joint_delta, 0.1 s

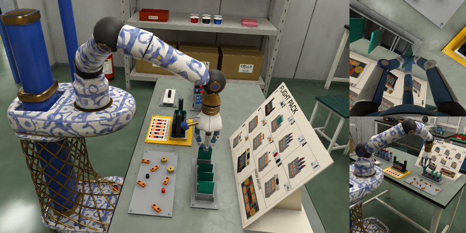R joints -120 -53 -127 87 -45 63 -85, 529 -238 77, 1 0 -100, 2 100 0, 0, tips 0 -8 147, 6 5 146, -6 5 146. Torso joints 527. Base. Camera 440 -977 658, -3 85 -53, 100 6 4

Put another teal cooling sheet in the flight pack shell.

R504507507499505508498509t500517490i483487486m517487486 B500500500
